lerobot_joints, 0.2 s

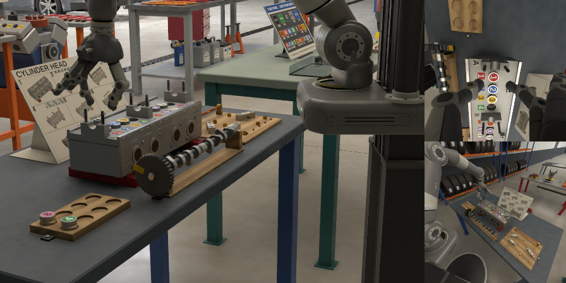R joints -6 33 -13 90 -9 62 -1, 677 -37 225, 8 -2 -100, 91 -41 8, 46, tips 0 -36 176, 30 119 162, 0 33 178, -30 122 159. Torso joints 807. Base. Camera 327 1646 614, 3 -96 -29, -100 -3 -1
{"j1.pos": -6.0, "j2.pos": 33.1, "j3.pos": -12.5, "j4.pos": 89.6, "j5.pos": -9.3, "j6.pos": 62.5, "j7.pos": -1.1, "grip.pos": 30, "thumb_x.pos": 0.0, "thumb_y.pos": -36.3, "thumb_z.pos": 176.1, "index_x.pos": 30.3, "index_y.pos": 119.4, "index_z.pos": 161.6, "middle_x.pos": 0.0, "middle_y.pos": 33.0, "middle_z.pos": 177.8, "ring_x.pos": -30.3, "ring_y.pos": 122.3, "ring_z.pos": 159.2, "t1.pos": 806.5, "forward.pos": 0.0, "left.pos": 0.0, "turn_left.pos": 0.0}

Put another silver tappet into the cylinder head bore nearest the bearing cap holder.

{"j1.pos": -9.3, "j2.pos": 33.8, "j3.pos": -11.6, "j4.pos": 86.2, "j5.pos": -11.4, "j6.pos": 66.4, "j7.pos": -0.7, "grip.pos": 30, "thumb_x.pos": 0.0, "thumb_y.pos": -36.5, "thumb_z.pos": 176.0, "index_x.pos": 30.3, "index_y.pos": 122.5, "index_z.pos": 158.6, "middle_x.pos": 0.0, "middle_y.pos": 32.4, "middle_z.pos": 177.7, "ring_x.pos": -30.3, "ring_y.pos": 124.8, "ring_z.pos": 156.8, "t1.pos": 806.3, "forward.pos": 0.0, "left.pos": 0.0, "turn_left.pos": 0.0}
